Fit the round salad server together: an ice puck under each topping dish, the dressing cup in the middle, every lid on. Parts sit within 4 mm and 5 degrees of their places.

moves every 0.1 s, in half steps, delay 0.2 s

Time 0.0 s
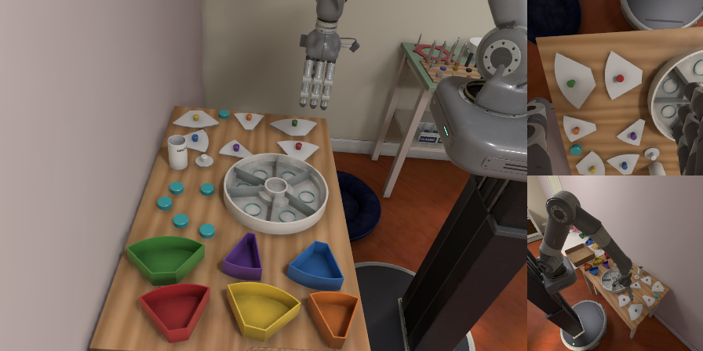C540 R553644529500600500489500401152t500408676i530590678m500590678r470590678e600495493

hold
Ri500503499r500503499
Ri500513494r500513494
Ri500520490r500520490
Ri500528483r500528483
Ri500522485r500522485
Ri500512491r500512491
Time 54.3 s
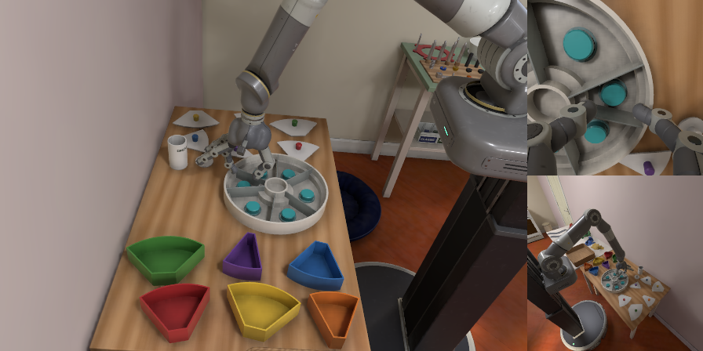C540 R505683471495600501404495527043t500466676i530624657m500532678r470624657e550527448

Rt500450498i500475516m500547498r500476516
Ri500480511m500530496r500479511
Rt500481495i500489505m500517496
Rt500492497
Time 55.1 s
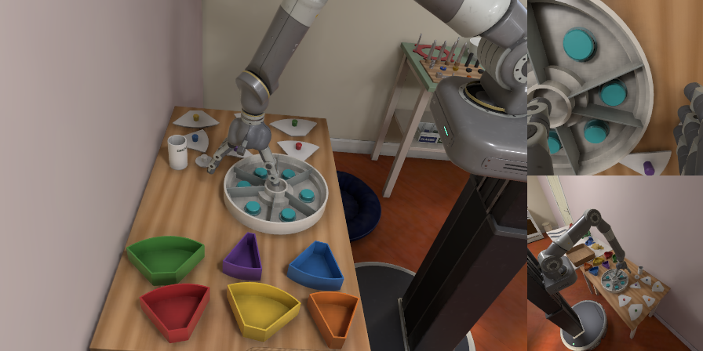C540 R505683471495600501404495527152t500409677i530590678m500590678r470591678e550527448

R502490474499480498500t500510499i500489499m500489499r500490499
R504494450499462496500t500508499i500490499m500489499r500490499
R505496420498442494500t500507500i500495500m500495500r500491500
R506498394496424495500t500506500i500496500m500496500r500495500
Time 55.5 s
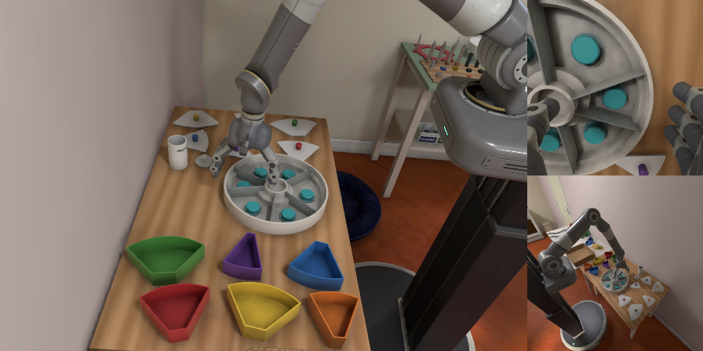C540 R506681467496600500401496516131t500421676i530575678m500575678r470576678e551526447

R507500385494416496500t500497500i500497500m500498500r500499500
R509500383494412496500t500501501i500495500m500494500r500497500
R507500384492412496500t500503499i500499500m500499500r500499499e500504468
R506500382490414497500t500504500i500499500m500498500r500498500
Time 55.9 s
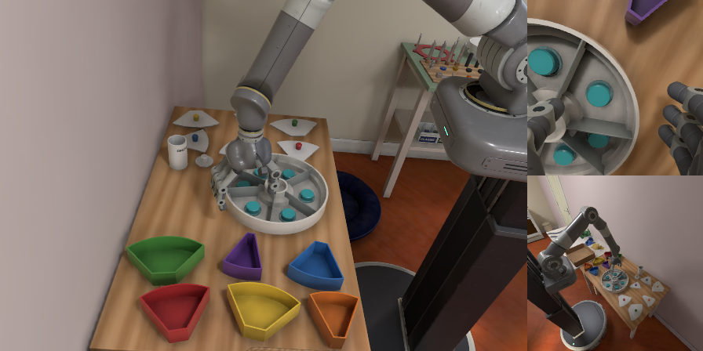C540 R507681443501600497409499458122t500424676i530570678m500570678r470570678e552524441

R507502385489416498500t500509501i500497501m500497501r500497501
R508500392489420499500t500501499i500501500m500501500r500501500
R506498413490436501500t500500499
R505500439492456501500t500498499
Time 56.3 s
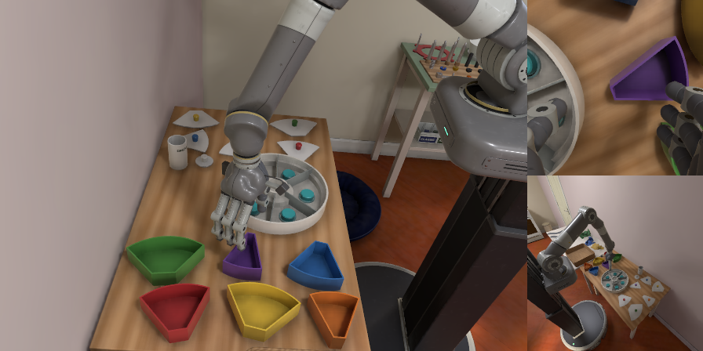C540 R509681417507599492456496410113t500430677i530567678m500567678r470567678e552526435

R502500470496478499500r500501500
R499500490498492501500
hold
hold
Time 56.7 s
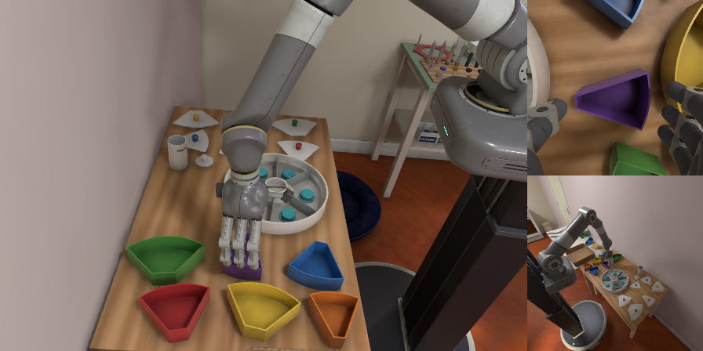C540 R510681406509599490484492402116t500429676i530569678m500569678r470569678e551528433

R501500502
hold
hold
R500506500500502500500
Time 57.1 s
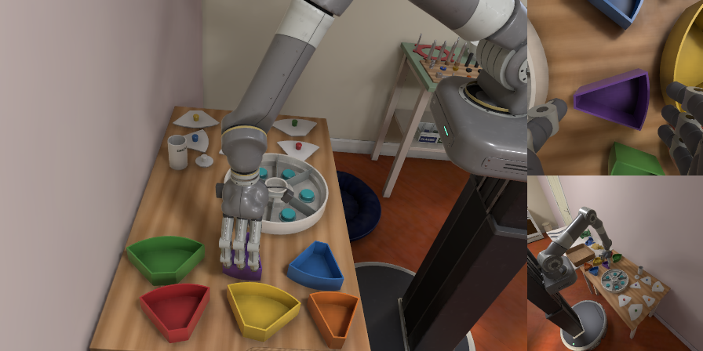C540 R510681406509599490484492402116t500429676i530569678m500569678r470569678e551528433

R501514502499502498500t500505500i500495500m500495500r500496500
R501524502t500506500i500494500m500494500r500495500
R500528500r500495500
R502528499i500494500m500494500r500495500
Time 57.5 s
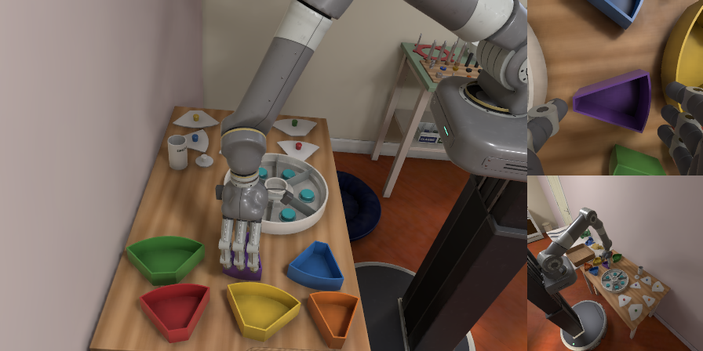C540 R510683406509599490483491402112t500431676i530567678m500567678r470568678e550529433

R500524500t500499500i500494500m500494500r500495500
R501518502t500497500i500494500m500494500r500495500
R501512502t500497500i500494500m500499500r500495500
Ri500499500r500495500
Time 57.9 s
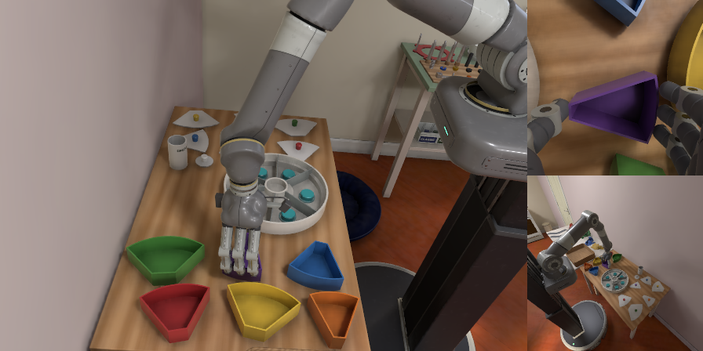C540 R510689406510599490483491402105t500433676i530561678m500562677r470562678e548534433

Rr500495500
Rr500495500
Rt500507500i500498500m500497500r500499500
Rt500511501i500496501m500496501r500498501
Rt500514501i500494501m500494501r500496501
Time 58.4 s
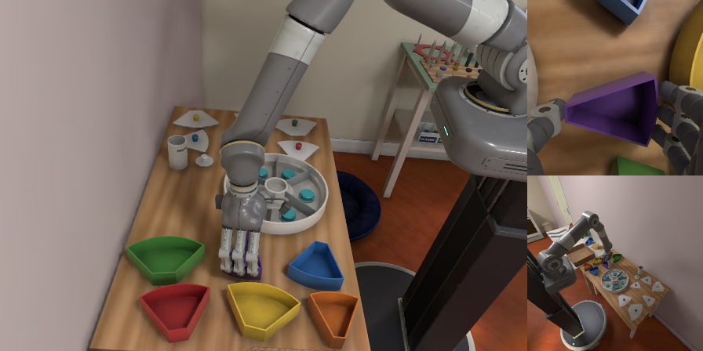C540 R510690406509599490483491402108t500430676i530558678m500561677r470557678e547535433

Ri500494500r500494500
hold
Rm500494500
hold
Rr500495500
hold
R501492502
R500478506500504500500
R499450522500516500500
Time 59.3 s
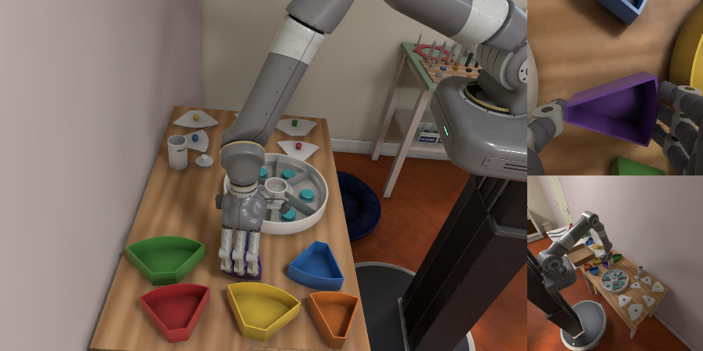C540 R510690406509599490483491402104t500433676i530557678m500560678r470557678e548535433

R496428544500530500500
R495434573500548500500
R497454596500564500500
R496478607500572500500
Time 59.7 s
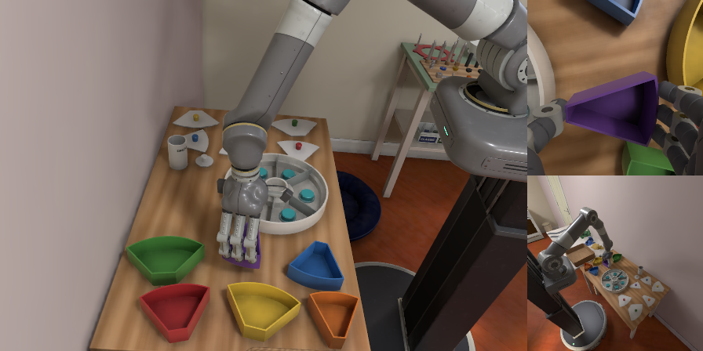C540 R510680411508599489471492405104t500433676i530557678m500560678r470557678e551526437

R495496609499574498500e508486548
R495504609499574498500e505496547
R495506609500574500500e505498547
R496506611500574500500e504500543
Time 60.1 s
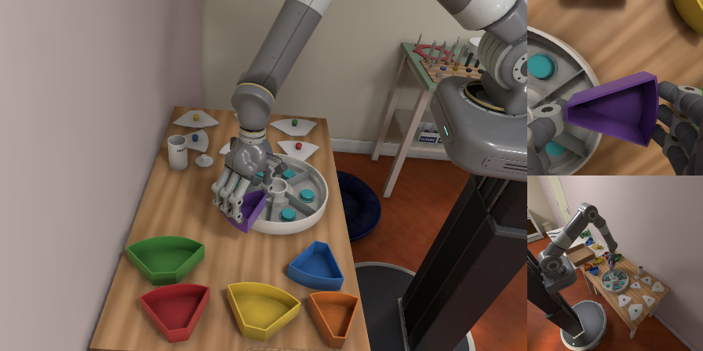C540 R509674434501599486426491433104t500433676i530557678m500560678r470557678e555519448

R494504608500572500500
R494504595500566500500
R495504580502554499500
R499502553502534499500
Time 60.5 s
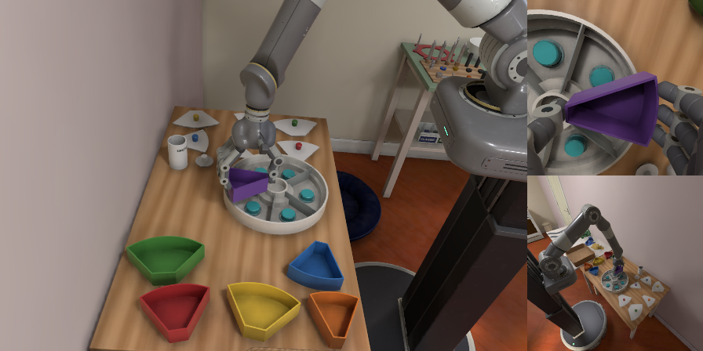C540 R507675458494599487401492485104t500433676i530557678m500560678r470557678e556519458

R500500523501516502500
R499500509501506502500
hold
hold
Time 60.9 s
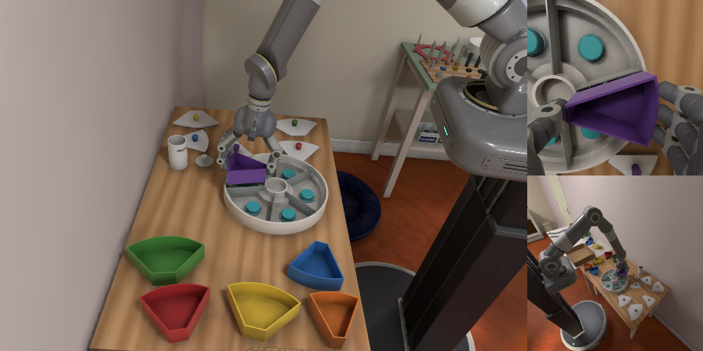C540 R506676470490599490401492514104t500433676i530557678m500560678r470557678e556520462

hold
R499504498502500499500
R499512498503500497500
R499518498
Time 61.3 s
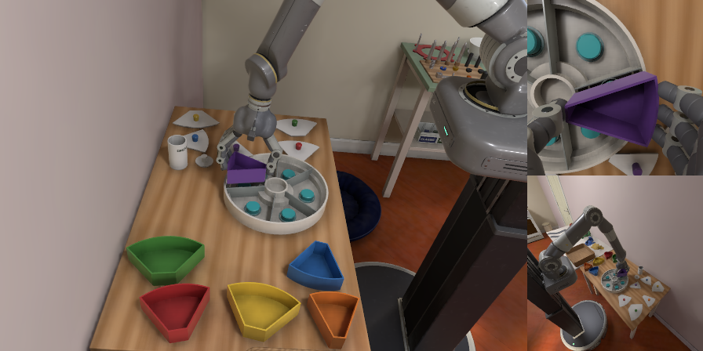C540 R506676471490599490402491515104t500433676i530557678m500560678r470557678e556520462

R499520498
R500520500
R500516500
R497514499
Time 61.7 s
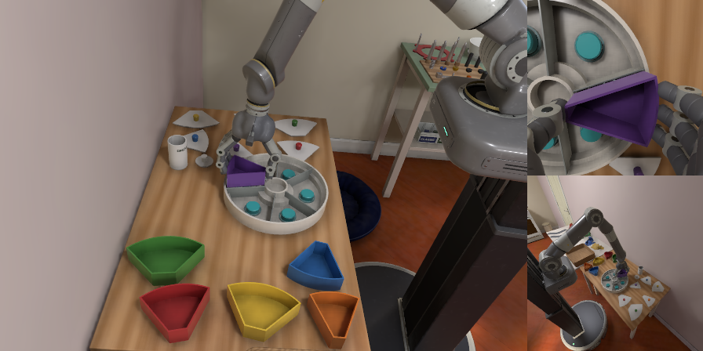C540 R506680471491599492401493515104t500433676i530557678m500560678r470557678e554523461

R500512500
R502508499
R500504500
hold
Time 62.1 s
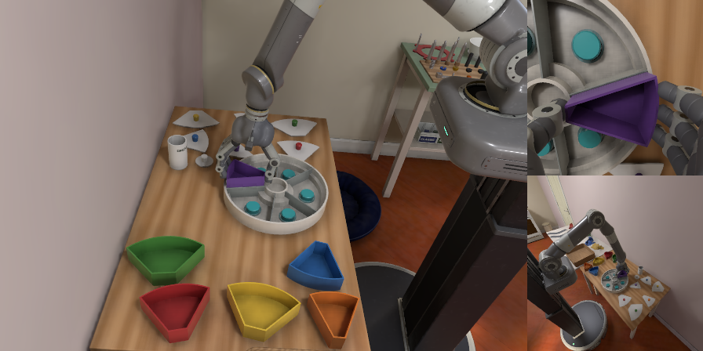C540 R506683471491599492401493515104t500433676i530557678m500560678r470557678e553526462

hold
R500502500500502500500t500506500i500497500m500497500r500498500
Rt500501500i500500501m500500501r500500501
Rt500498500i500502500m500502500r500502500
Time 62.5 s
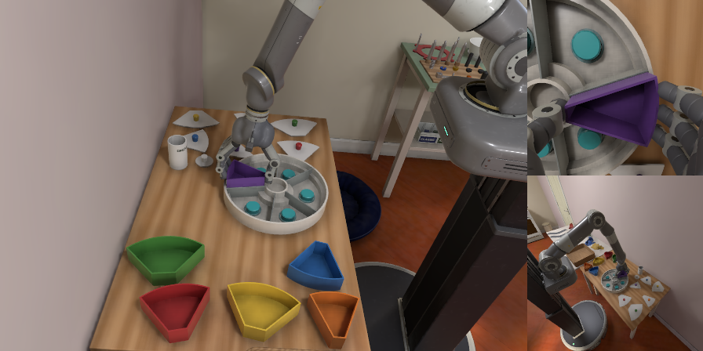C540 R506684471491599492401492515104t500433676i530557678m500560678r470557678e553526462

Rt500497500i500503500m500503500r500503500
Rt500496500i500504500m500504500r500504500
Rt500496500i500508500m500505500r500507500
Rt500500501m500503500
Rt500502500i500504500
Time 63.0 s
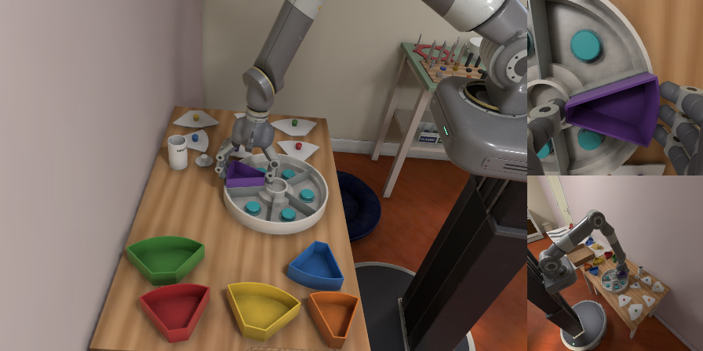C540 R506684471491599492402492516111t500429676i530561678m500564678r470561678e553526462

Rt500503500
hold
Rt500501500
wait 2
R500488500
R500474500
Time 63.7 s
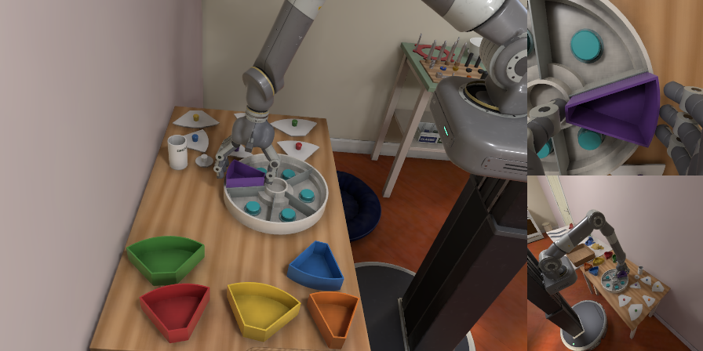C540 R506684471491599492402492516111t500431676i530566678m500566678r470565678e552526462

R502456499
R502448493500502500500t500498500i500503500m500503500r500504500
R502460474499510498500
R507482451499522496500m500503500
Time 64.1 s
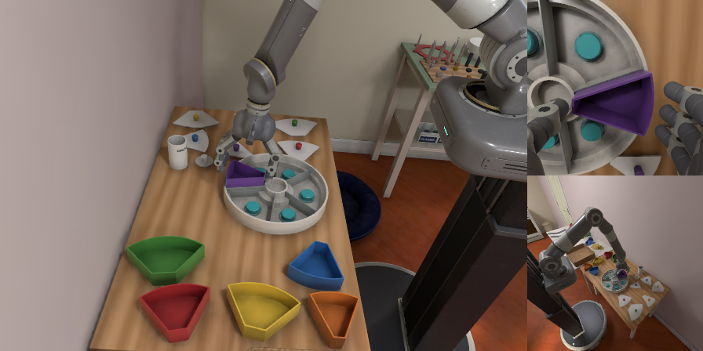C540 R506679471491599492402492516111t500431676i530566678m500566678r470565678e555522461

R510494418500538494500
R514498392499548492500
R516500378500552494500
R518500378500554494500
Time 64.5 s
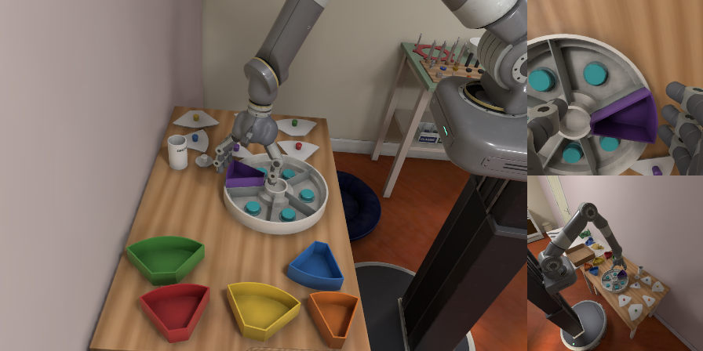C540 R508673457492599493407496538116t500429676i530569678m500569678r470569678e557517449

R516500378500556494500
R518502378500556494500
R518504378500554494500e539520373
R515504377500556494500
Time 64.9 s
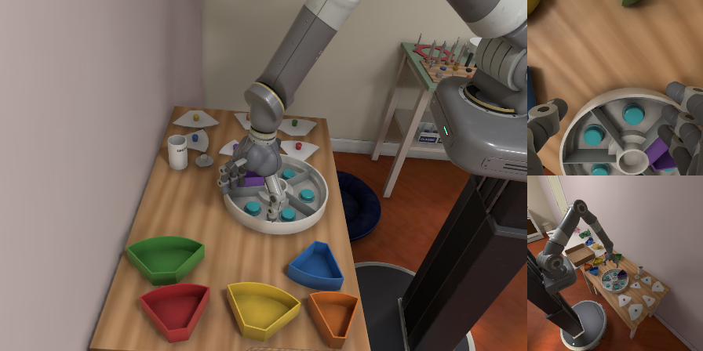C540 R512673429495600495432500573116t500429676i530569678m500569678r470569678e560517422

R515512377501556496500
R518522378501554496500
R518528378501554496500
R516530380503554497500
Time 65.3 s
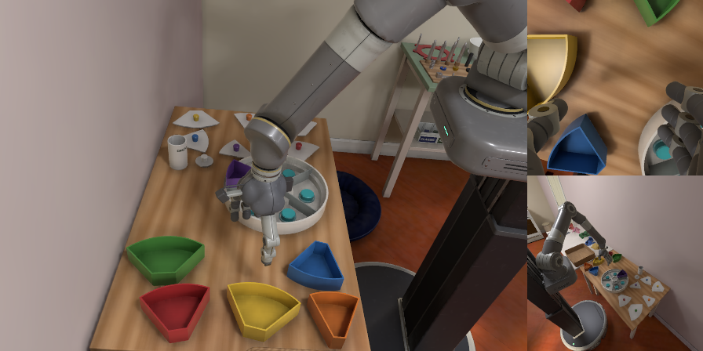C540 R515675402497600497469502595116t500429676i530569678m500569678r470569678e570523395

R515528389501552497500
R514524404501544497500
R508514438502528499500
R504506467500514500500
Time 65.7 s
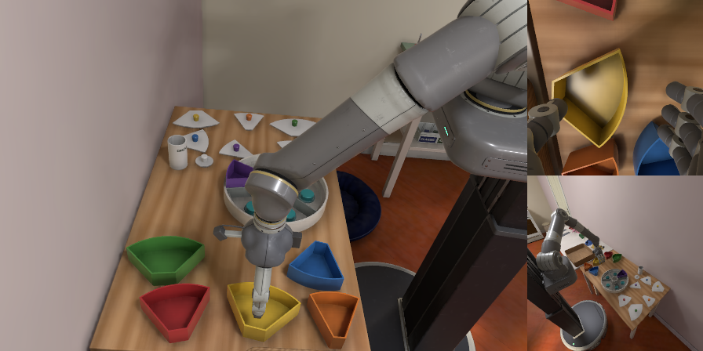C540 R519681379500600499505501600116t500429676i530569678m500569678r470569678e582536374

R501502489498506501500
hold
hold
hold
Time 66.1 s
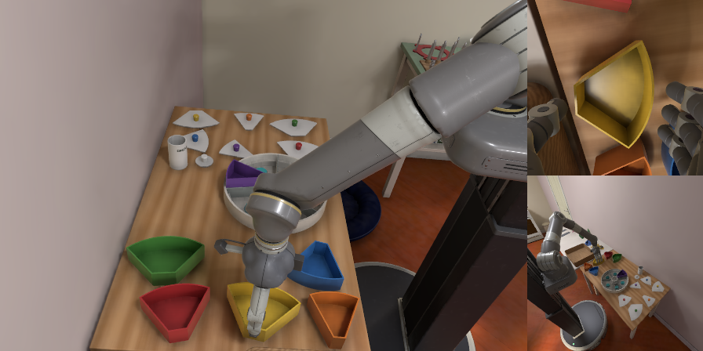C540 R520683369500600500520500598116t500429676i530569678m500569678r470569678e587541368

R498506501
R499514503t500506500i500496500m500496500r500497500
R499522503i500495500r500496500
R498528501m500495500
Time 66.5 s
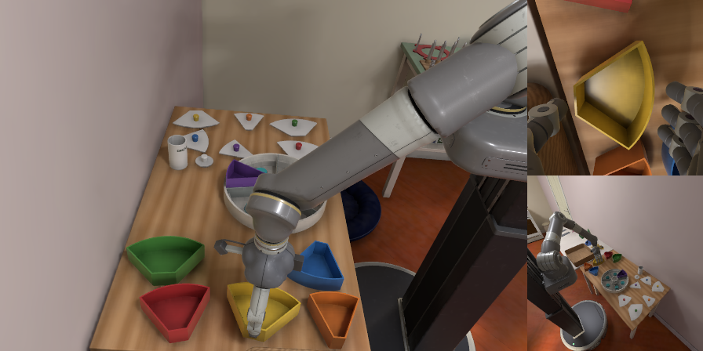C540 R520683369500600500520500598116t500429676i530569678m500569678r470569678e586541368

R500528500i500495500m500495500r500496500
R501522502t500497500i500495500m500495500r500496500
R501516502i500495500m500499500r500496500
R500512500i500495500m500501500r500496500
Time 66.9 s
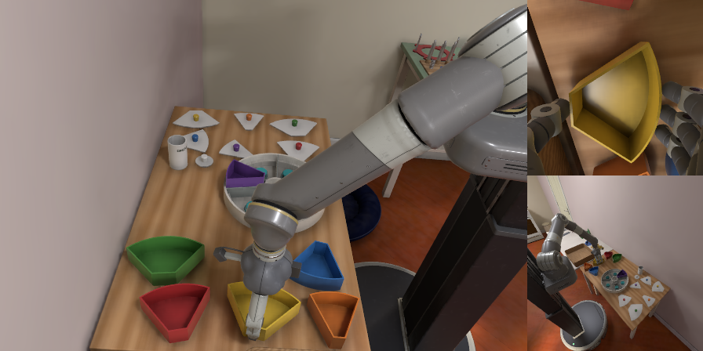C540 R520689370500600500520500598106t500434676i530563678m500564678r470565678e584545368

Ri500495500r500496500
R500500500i500499500r500496500
Ri500501500r500496500
Rr500496500
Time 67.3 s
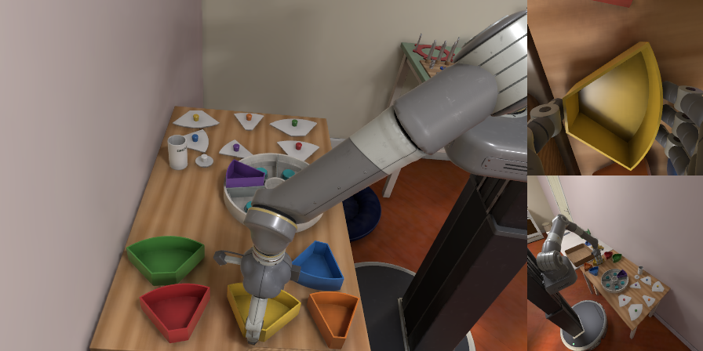C540 R520692370500600500520500598109t500431676i530558678m500564678r470560678e584547368

Rr500496500
Rt500505500i500499500m500499500r500500499
Rt500509500i500497500m500497500r500499500
Rt500512500i500495500m500495500r500497500
Rt500511500i500494500r500494500
Rt500511500i500493500m500495500r500491500
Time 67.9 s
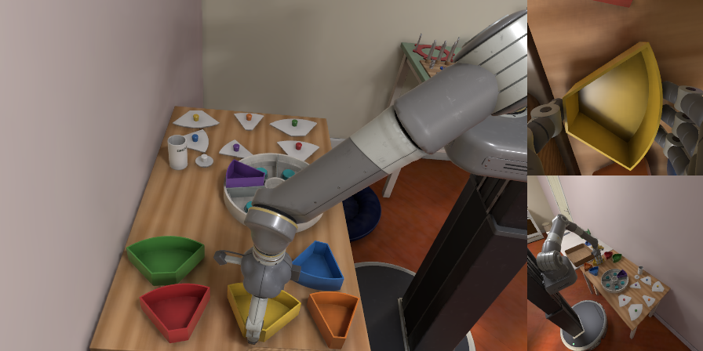C540 R520692370500600500520500598107t500432676i530559678m500563678r470558678e584547368

Ri500492500
R500498500
R501490502
R499476504500496500500
R498448520500482500500e508454512
R497424541500464500500e503432527
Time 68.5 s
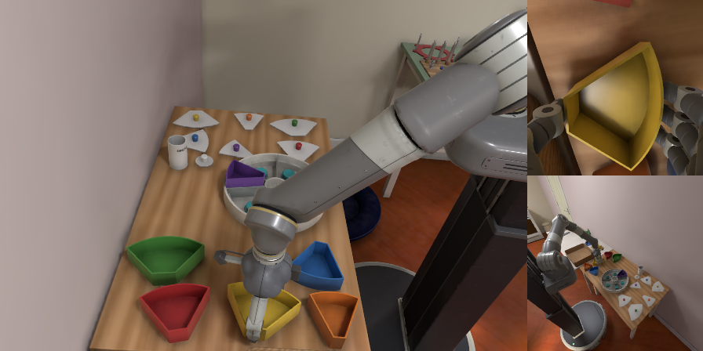C540 R520691370500600500520500598104t500434675i530558678m500561678r470558678e584547368

R495418565500440500500e486412553
R494428587500422500500e470412574
R493454597499414498500
R494480599501410497500
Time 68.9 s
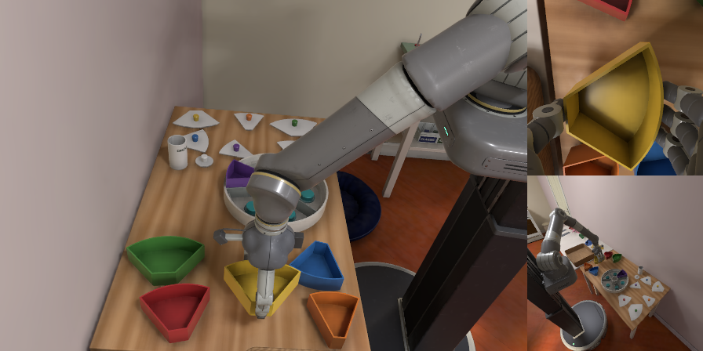C540 R519676378499600500491500600104t500434675i530558678m500561678r470558678e583532375

R493494597501410497500
R491498596502410499500
R491498598500410500500
R494500599499412498500
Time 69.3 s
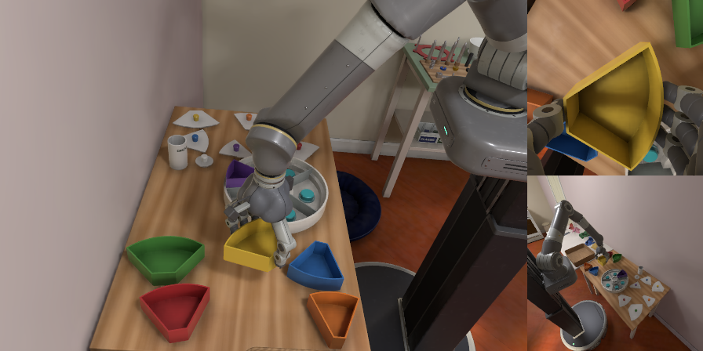C540 R517670400500600500430500571104t500434675i530558678m500561678r470558678e573520395

R491498598499412498500
R493500597500410500500
R493498597500410500500
R493498597502412499500
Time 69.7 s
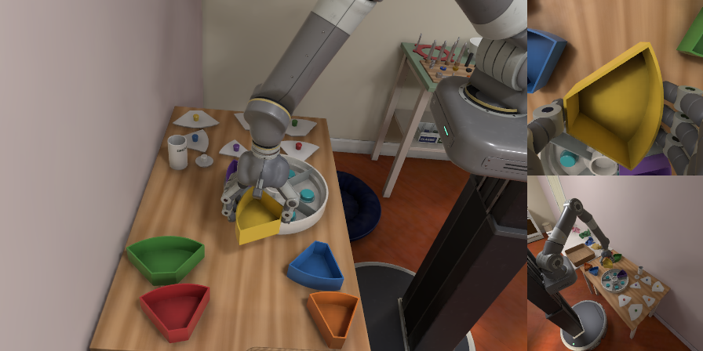C540 R515670422500600500400501509104t500434675i530558678m500561678r470558678e563515417

R492500589500420500500
R494500574500432500500
R496498550500454500500
R498498524500478500500
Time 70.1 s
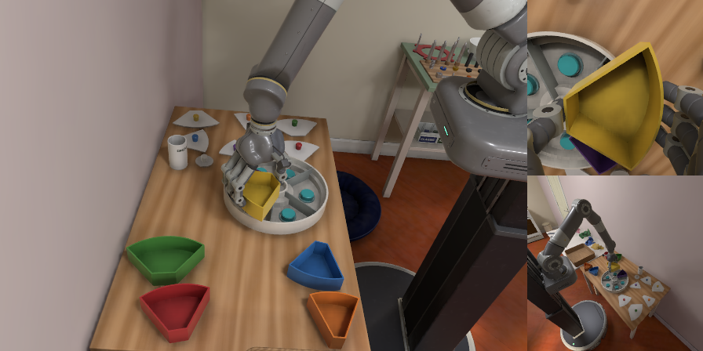C540 R514670443500600500417500444104t500434675i530558678m500561678r470558678e559514439

R498498507502492499500
R501500502
hold
hold
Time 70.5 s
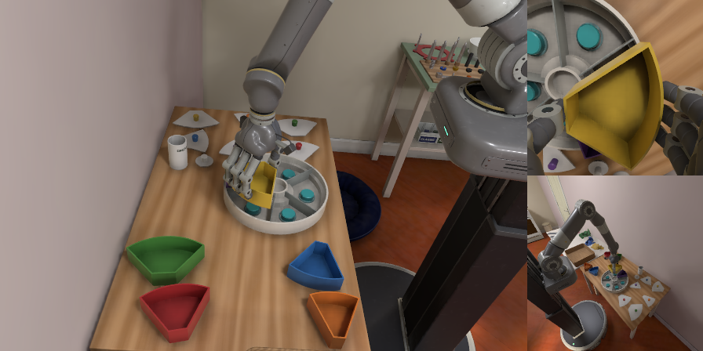C540 R513670451500600500432501426104t500434675i530558678m500561678r470558678e559514447

R502506499499500503500
R502516499
R502530499499500503500
R500538500
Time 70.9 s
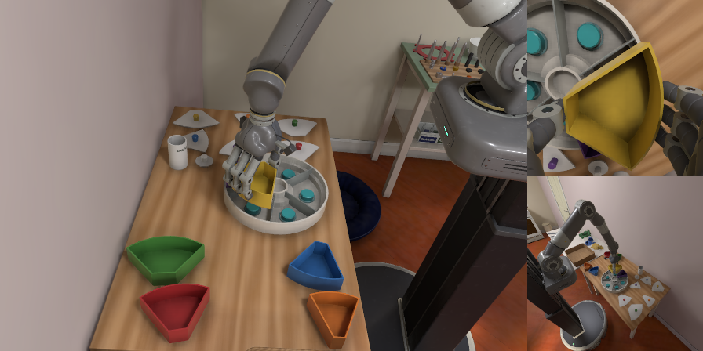C540 R513671450500600500433500426104t500434675i530558678m500561678r470558678e559514447

R500536500
R502530499
R502526499
R500522500
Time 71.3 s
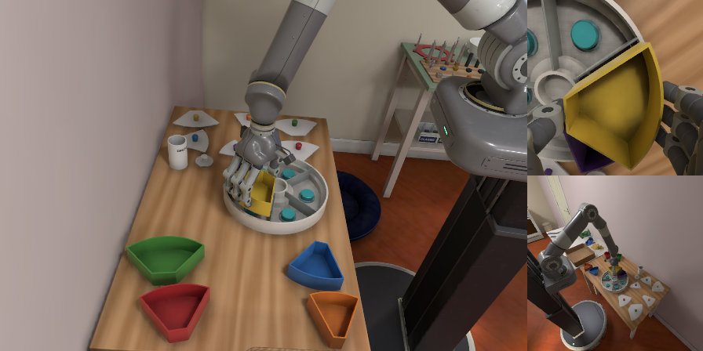C540 R513678451499600500433499426104t500434675i530558678m500561678r470558678e555519448

R500518500
R500514500
R500510500
R500506500
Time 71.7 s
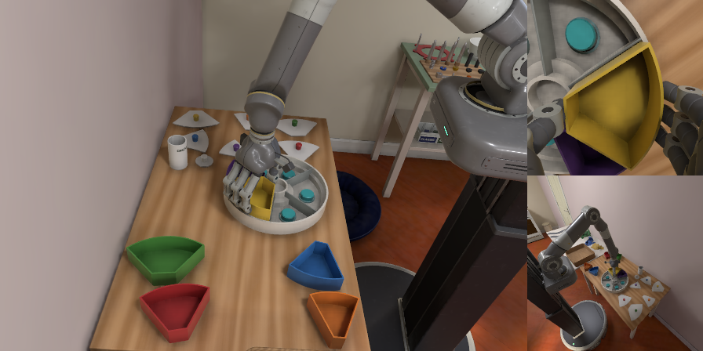C540 R513684450499600500433499426104t500434675i530558678m500561678r470558678e552524448

hold
hold
R502502499t500508501i500495500m500497500r500494500
Rt500503500i500498500m500499500r500498500
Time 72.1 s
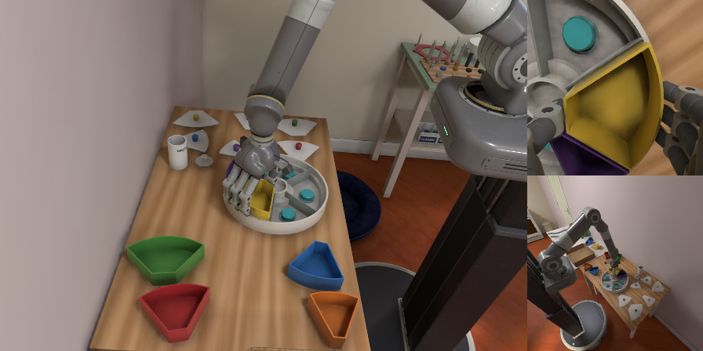C540 R513686450499600500433499426104t500434675i530558678m500561678r470558678e552525448

Rt500499500i500501500m500501500r500501500
R500500500t500498500i500502500m500502500r500502500
Rt500497500i500504500m500504500r500504500
Rt500496500i500505500m500505500r500504500
Rt500497500i500506500m500503500r500506500
Rt500500501
Rt500501500
Rt500502500
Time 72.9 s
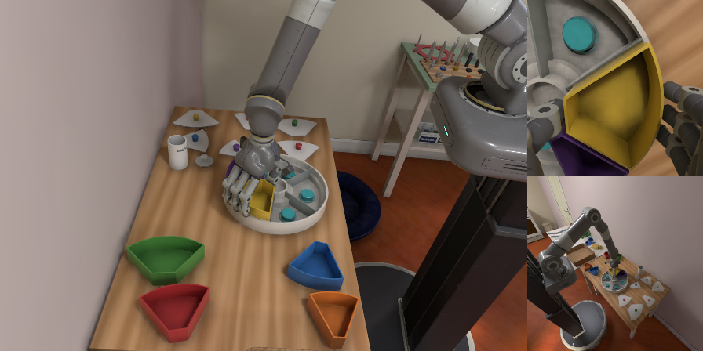C540 R513686450499600500433499426113t500429675i530564678m500566678r470564678e552525448

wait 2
R500488500
R500476500
R500462500
R500454500t500497500i500504500m500503500r500504500
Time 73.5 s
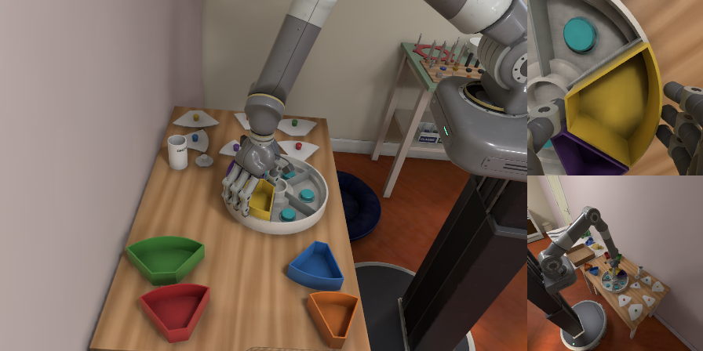C540 R513685450499600500432499426111t500431676i530566678m500566678r470566678e552524448

R506468494499498498500
R516488484499494496500i500503500r500503500
R531498462496488495500
R547500440496482493500e508488474
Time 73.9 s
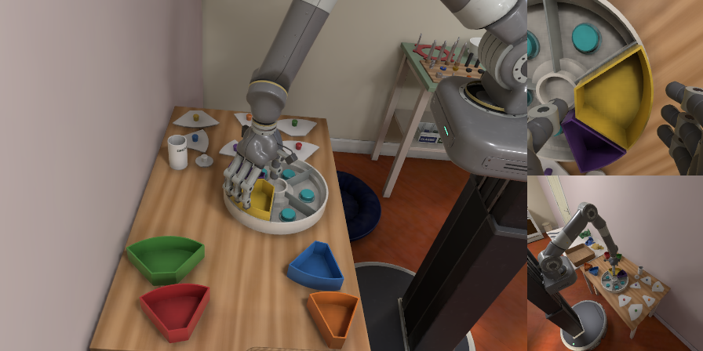C540 R515676449499600499433499425115t500429676i530569678m500568678r470569678e556518448

R563502424495476491500
R570504415492474490500
R570508415490472491500
R570512413490472491500
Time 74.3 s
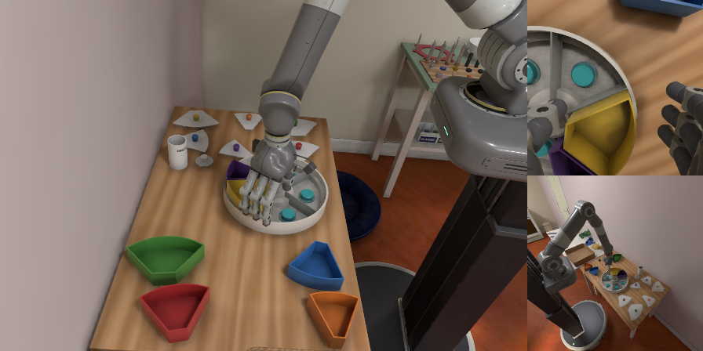C540 R526677435505600496446499416116t500429676i530569678m500569678r470569678e558516443

R572514412490474491500
R572514414489474491500
R563512424489476493500
R553510438492480494500
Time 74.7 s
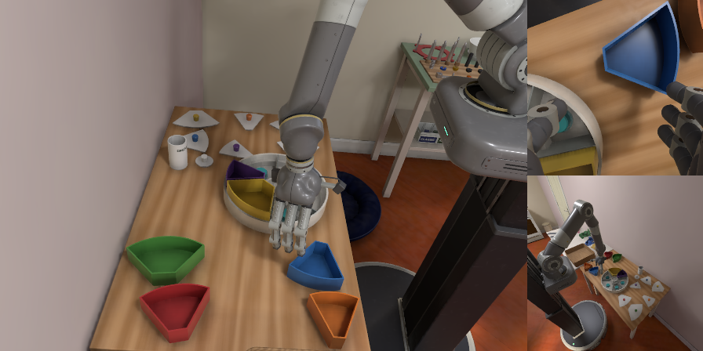C540 R542679415513599491465496407116t500429676i530569678m500569678r470569678e558516438

R535508459494488496500
R518504477495494498500
R506500494
hold
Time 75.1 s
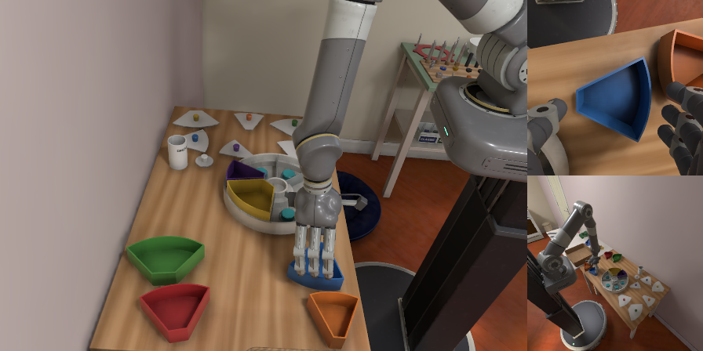C540 R552681403518598488477492403116t500429676i530569678m500569678r470569678e557519433

hold
hold
R500506500
R500514500t500506500i500496500m500495500r500496500
